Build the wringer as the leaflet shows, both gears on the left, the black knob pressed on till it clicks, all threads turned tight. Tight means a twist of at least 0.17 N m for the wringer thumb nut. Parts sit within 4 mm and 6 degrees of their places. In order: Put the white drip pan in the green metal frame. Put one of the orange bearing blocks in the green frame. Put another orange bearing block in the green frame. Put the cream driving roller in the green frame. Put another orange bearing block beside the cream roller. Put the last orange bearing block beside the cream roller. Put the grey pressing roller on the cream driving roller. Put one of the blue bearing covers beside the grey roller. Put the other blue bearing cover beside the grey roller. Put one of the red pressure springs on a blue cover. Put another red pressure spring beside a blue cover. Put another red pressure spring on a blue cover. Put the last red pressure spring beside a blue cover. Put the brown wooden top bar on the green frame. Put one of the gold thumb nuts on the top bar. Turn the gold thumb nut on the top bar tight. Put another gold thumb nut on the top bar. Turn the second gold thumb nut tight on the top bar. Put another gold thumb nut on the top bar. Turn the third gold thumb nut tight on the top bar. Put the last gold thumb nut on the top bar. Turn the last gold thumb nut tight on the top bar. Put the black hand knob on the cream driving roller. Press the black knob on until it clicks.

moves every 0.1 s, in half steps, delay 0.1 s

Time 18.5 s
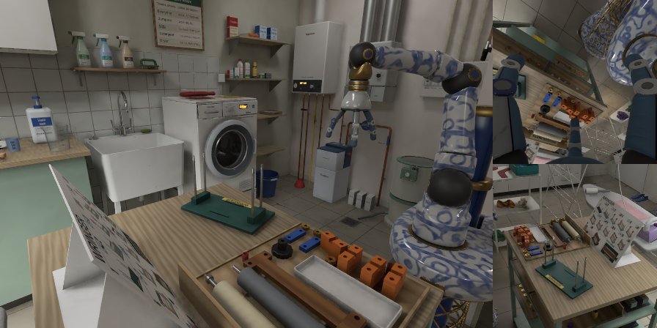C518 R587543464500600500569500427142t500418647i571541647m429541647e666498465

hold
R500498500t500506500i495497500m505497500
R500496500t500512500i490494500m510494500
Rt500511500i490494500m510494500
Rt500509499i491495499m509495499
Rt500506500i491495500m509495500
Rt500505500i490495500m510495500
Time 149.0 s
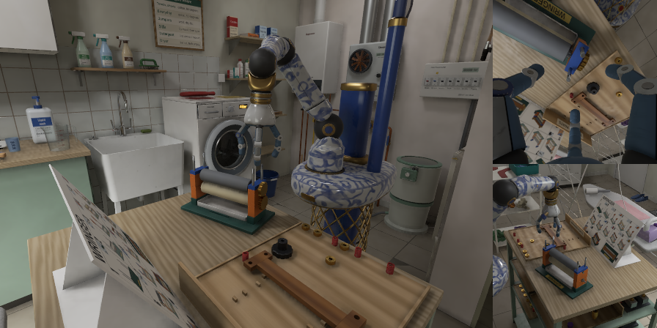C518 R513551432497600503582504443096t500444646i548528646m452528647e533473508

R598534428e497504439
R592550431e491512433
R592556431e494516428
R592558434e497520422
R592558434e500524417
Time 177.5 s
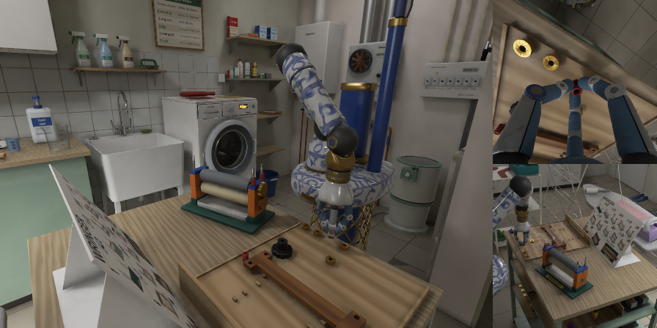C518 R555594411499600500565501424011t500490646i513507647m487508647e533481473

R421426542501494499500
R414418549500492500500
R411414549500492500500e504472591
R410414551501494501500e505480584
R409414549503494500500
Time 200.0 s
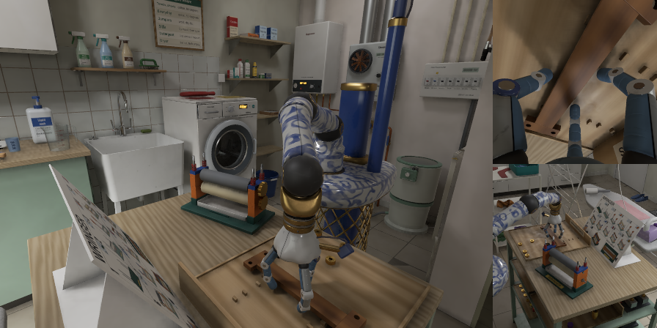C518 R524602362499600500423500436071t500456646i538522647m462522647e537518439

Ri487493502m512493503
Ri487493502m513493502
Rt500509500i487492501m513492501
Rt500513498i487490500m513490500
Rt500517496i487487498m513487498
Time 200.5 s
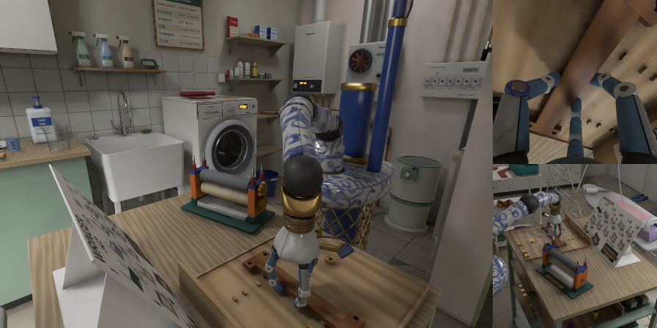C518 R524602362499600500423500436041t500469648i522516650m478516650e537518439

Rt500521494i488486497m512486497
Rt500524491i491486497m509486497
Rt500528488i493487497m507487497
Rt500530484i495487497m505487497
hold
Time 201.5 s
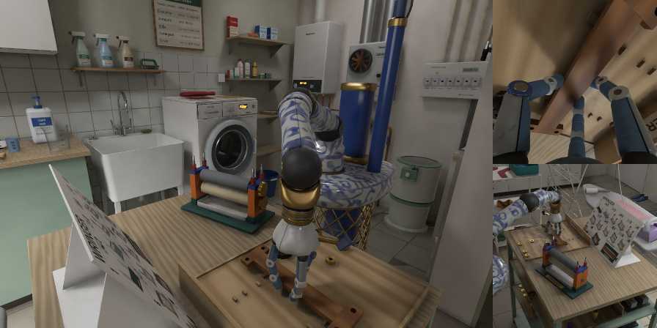C518 R522596365499600500424499435039t500475645i520520652m480520652e536512442

R468446567500494500500e466436563
R463442577501494499500
R462440581501492499500
R462440584501492499500
R462442584501494499500
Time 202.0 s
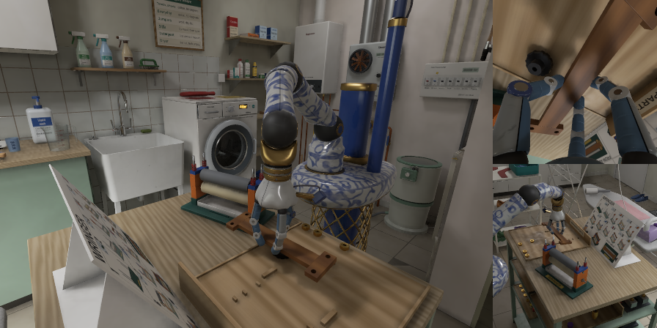C518 R513581386499600500428499430039t500475645i520520652m480520652e529494461

R460442583501494499500
R460440583501492499500
R462440584501492499500e500456575
R462440584501492499500e504460574
R459440584500492500500e510462568
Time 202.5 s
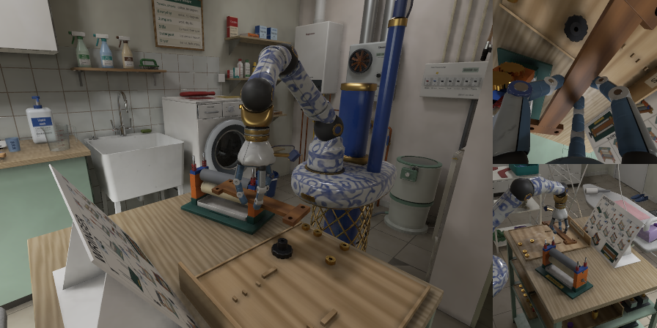C518 R503566408500600500433500426039t500475645i520520652m480520652e529481482

R460440583501492499500e516464565
R462442584501492499500e519468560
R460448585503492500500e522472557
R459454590503492500500e522478554
R456470590500492500500
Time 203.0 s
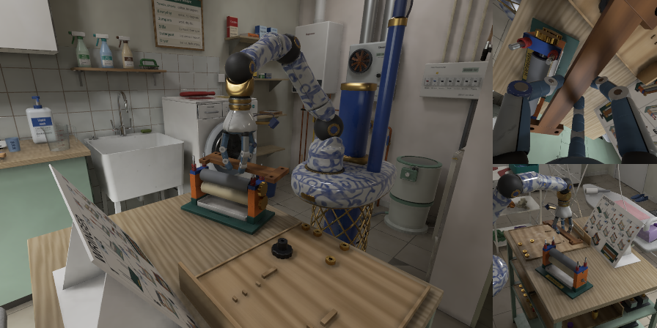C518 R493552431500600501439500421039t500475645i520520652m480520652e535472498

R457488591500492500500
R460502585501492499500
R466512574501494499500
R472516557501496501500
R479516542501496501500
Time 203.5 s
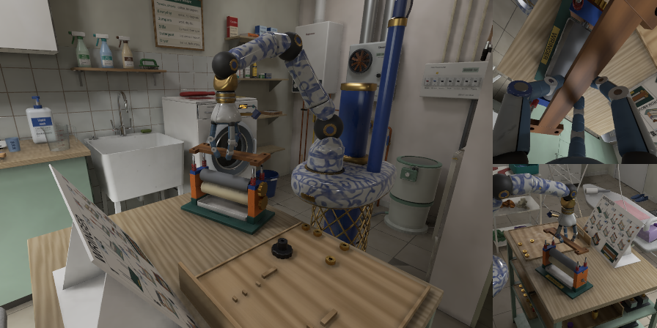C518 R483553452500600500444500417039t500475645i520520652m480520652e538470509

R490510524
R496504507
hold
hold
hold
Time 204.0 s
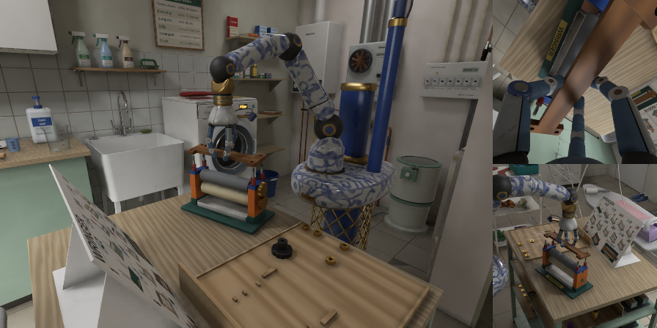C518 R482554455500600501445501417039t500475645i520520652m480520652e537470510

R503500503496500501500
R504502504491500505500
R507504507489500508500
R507506507486500508500
R507508507487500507500e524488519
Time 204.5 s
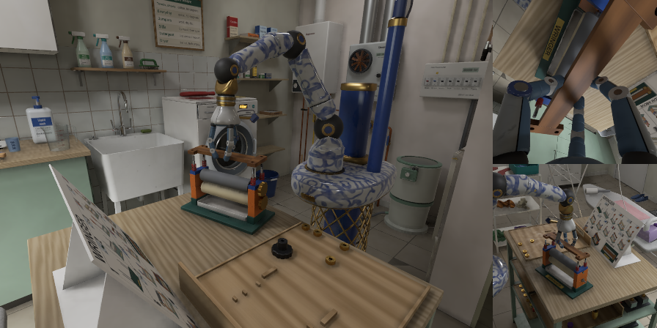C518 R483555456495600493445491417039t500475645i520520652m480520652e543467512

R506508506491500505500e515494516
R503508503e505498509
R500510500499498501500e499500501
R500510500
R500510500
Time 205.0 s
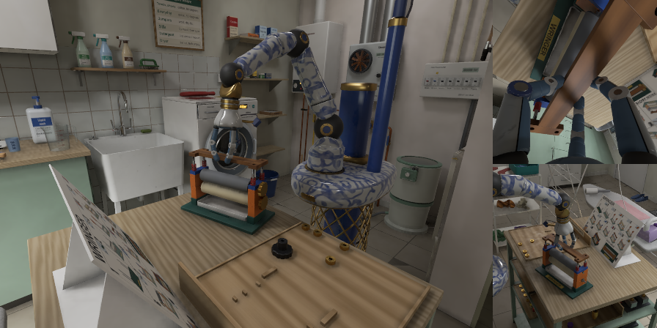C518 R483558457492599489446486417039t500475645i520520652m480520652e544466514

hold
hold
hold
R500514500
R500528500
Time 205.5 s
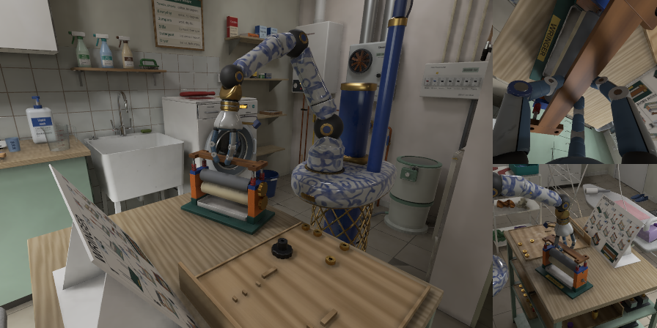C518 R483560457492599489446486417039t500475645i520520652m480520652e543467514

R500528500
R500518500
R501508501
hold
R500500500
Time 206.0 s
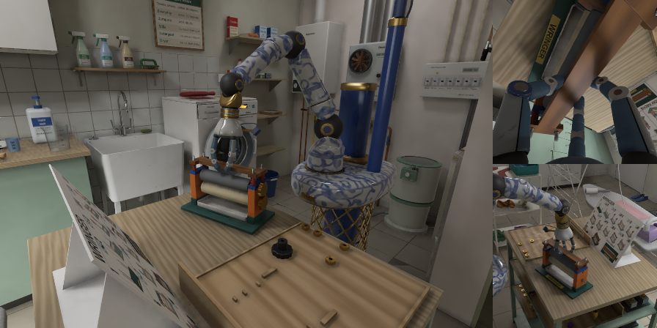C518 R483565457492599489446486417039t500475645i520520652m480520652e541468514

hold
Rt500499501i493491497m507491497
Ri499495499m501495499
Rt500500499i501500500m499500500
Rt500501499i502501500m498501500
Rt500500499i502501500m498501500
Rt500499500i503501500m497501500
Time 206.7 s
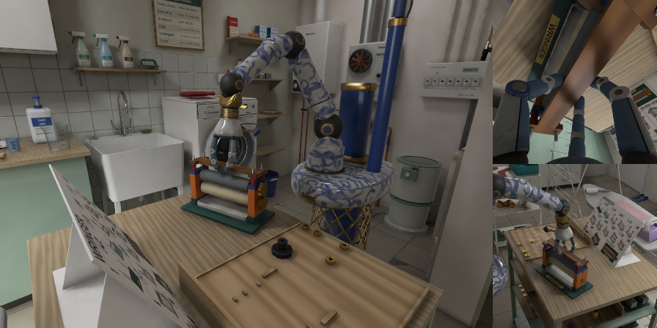C518 R483565457492599489446486417043t500472646i521522652m479522652e541468514

Rt500495500i505500498m495500498
Rt500488500i510501495m490501495
Rt500483501i515503493m485502493
Ri515502493m486502493
Rt500494500i512499494m489499494
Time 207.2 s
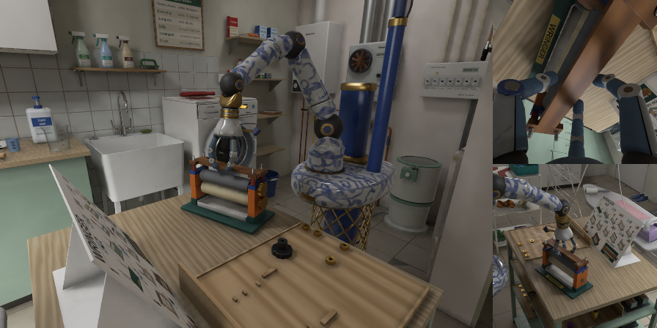C518 R483565457492599489446486417064t500458646i531523647m468523647e541468514

Rt500501500i502496500m495497498
Rt500503500i497496502m502496502
Rt500504500i495496503m505496503
Rt500504500i494496502m506496503
Rt500504500i495496502m506496502
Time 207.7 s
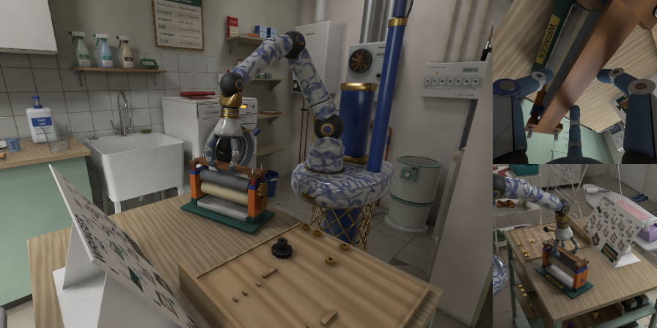C518 R483564457492599488446486417068t500458647i536522646m463521646e541468514

Ri495495501m505496501
Rm504496500
Rm504495500
Ri497495499
R503496503
R504486501i497495498m503495499
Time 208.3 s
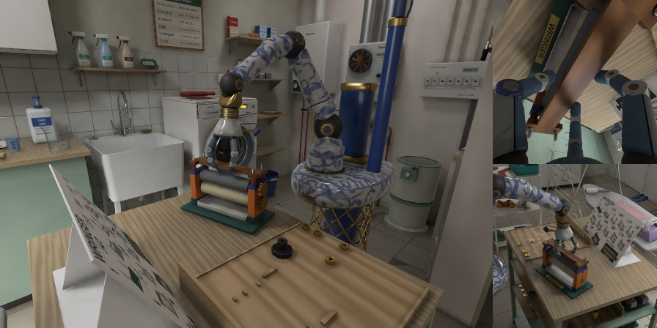C518 R483564456492599488446486417061t500461647i533520648m467520648e541468514

R510474499
R527466491501498499500i498495498m502495498
R544464480501496499500i501499500m500498499
R561462466504494499500i502502500m498502499
R577460456506492497500i503503501m498504500
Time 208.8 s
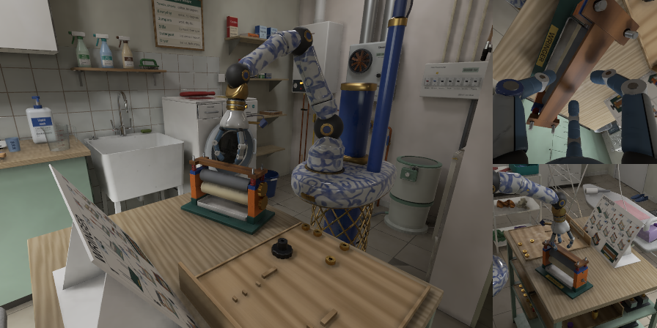C518 R492556452493599490448488415057t500461647i531516646m469516646e550464511

R593468447506492497500m498503500
R604484444506490497500e550486474
R609510443507490496500
R604534444506490494500i500501500
R590562449504490496500
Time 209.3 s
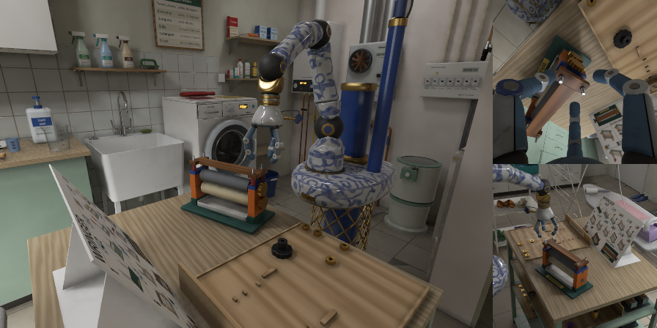C518 R519555437495600495455494411060t500461647i533519647m467519646e560461504

R580586456503492497500
R576596458503494497500
R576594458503492497500
R573590460503492497500
R566584465503494497500e453538431
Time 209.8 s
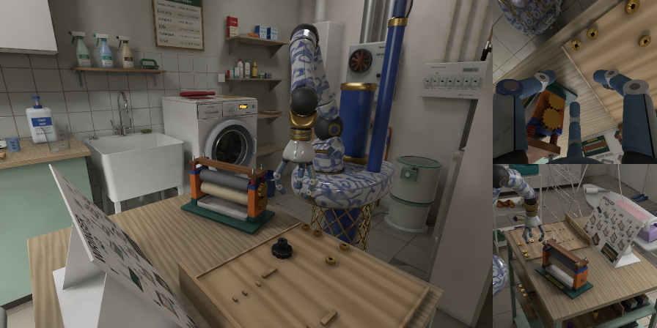C518 R539579426498600499462498408060t500461647i533519647m467519646e546467490

R554570470501496496500
R546558475500496497500
R537544481500496500500
R529532486500496500500
R514516492
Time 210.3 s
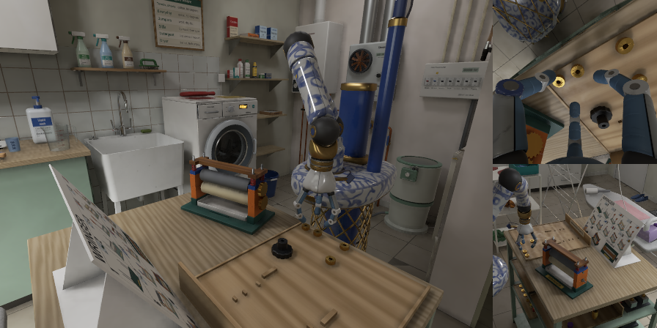C518 R551594419499600501465500406060t500461647i533519647m467519646e541475476

hold
hold
R500500500t500503500i497498500m502499500
R500502500t500508500i492495500m507496500
R500502500t500507500i495497500m505498500
R500504500t500504499i494497498m505497499
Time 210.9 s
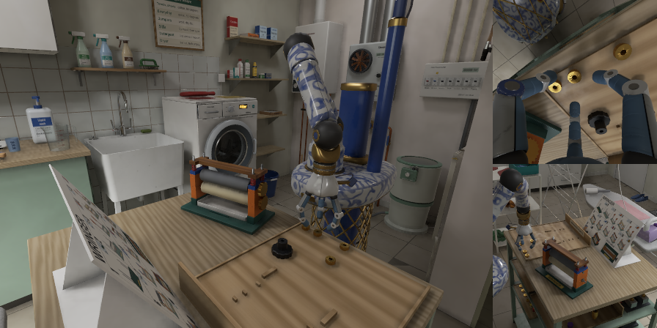C518 R551595419499600500466500406052t500466647i529517647m470517646e540475475

R500514500t500502500i498499500m501500500
R500526500t500505500i496498500m503498500
R499528501t500504501m503498501
R500526503t500504500i497498500
R501522501t500501500m501499500
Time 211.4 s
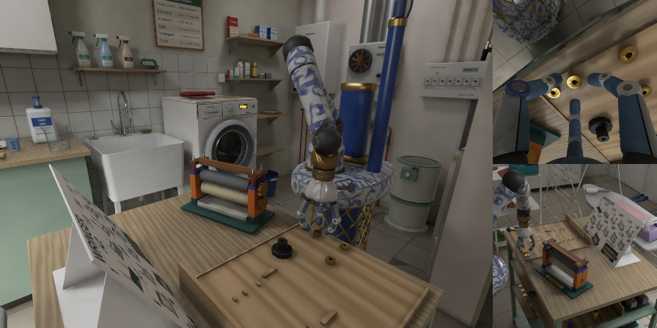C518 R551600419499600500466500406040t500472647i524514647m475515647e539478472

R500518500t500506498i493496498m506496498
Rt500501500i500499500m502499500
R500502500i501500500
hold
hold
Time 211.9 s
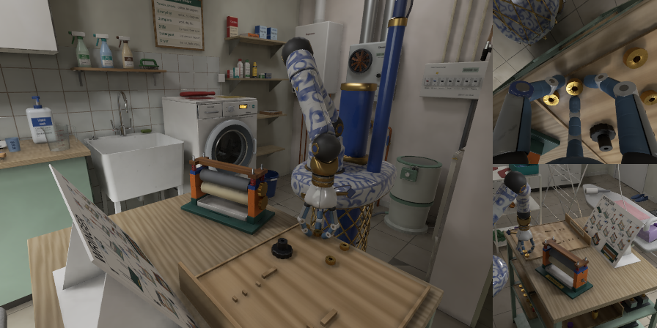C518 R551604419499600500466500406035t500475646i522512646m478513646e539479470

Rt500505500i496498500m504498500
Ri496498500
Rt500505500m504497500
Rt500505500i496498500m504497500
Rt500505500i496498500m504497500
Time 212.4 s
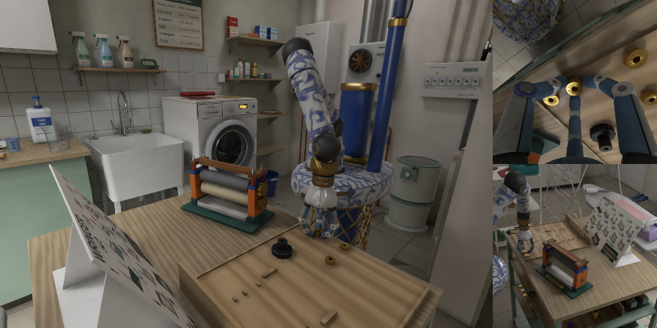C518 R551604419499600500466500406024t500481647i518510646m482510647e539479470

Rt500505500m505498500
Rt500500499i501500500m505498500
Rt500503498i496498498m504498498
Rt500507497i491494496m509495495
Rt500509497i489494495m509494495
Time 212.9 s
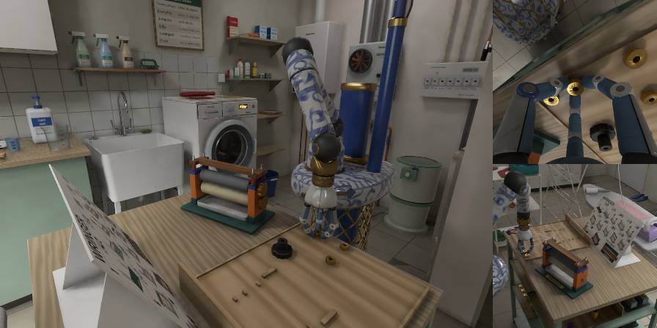C518 R551603419499600500466500406020t500483646i517510646m485509647e539479470

Rt500508497
hold
hold
R496480501501492499500
R487460504501480499500
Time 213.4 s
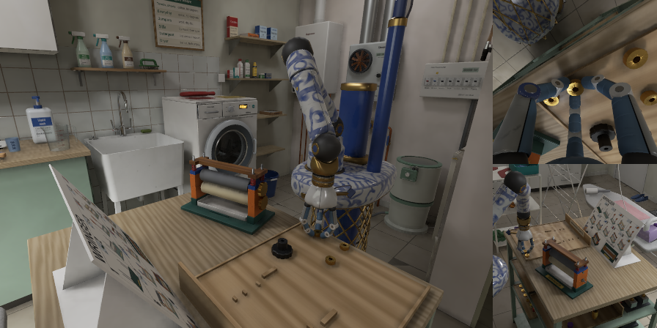C518 R551602419500600501468500405020t500483646i516510646m485509647e539479471

R473446509500454500500e482486551
R460440513500426500500t500508496i489494495m510494494e470490562
R446434516500406500500t500509496i488493494m511493494e466494571
R440432519500398500500t500510495i487492493m513492493e466500574
R439430520500394500500m512492493e465506573
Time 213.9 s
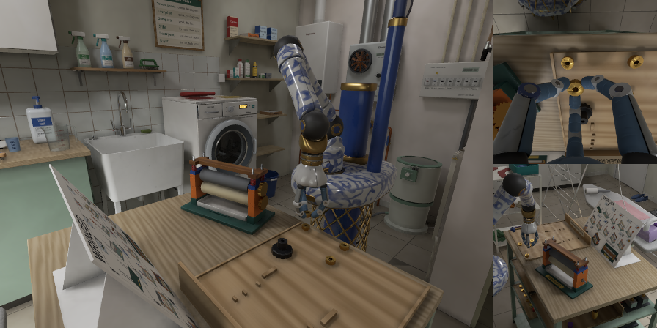C518 R540586423499600501535501406019t500483646i516509646m485509646e532476488

R439430520501392499500e463512569
R439430520501392499500e462518564
R440430519500392500500e461526560
R439430520500392500500e461532554
R439432520500394500500e462536547
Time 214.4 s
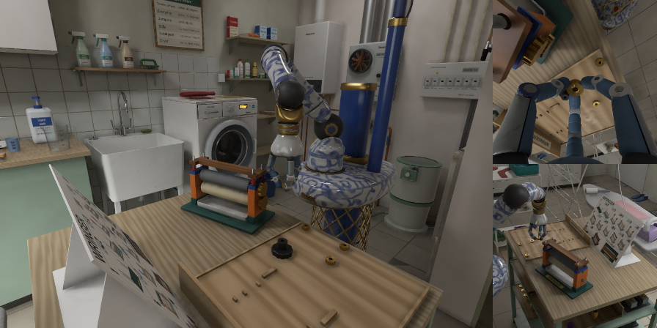C518 R524567429500600501598501479019t500483646i516509646m485508646e522481506

R439432520500392500500e464538540
R440434519501394501500e465540530
R443454519501400501500
R449478516500408500500
R457496513500426500500
